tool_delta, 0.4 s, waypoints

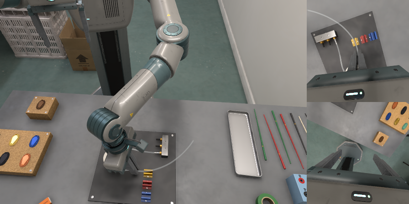R -299 425 630, 0 100 0, -98 0 -22, 128. L -57 679 262, 22 97 -5, -23 0 -97, 4. Camera 709, 1 77 63, 100 -1 0

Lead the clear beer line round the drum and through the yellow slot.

R500500500500500500500 L506501511500470494496
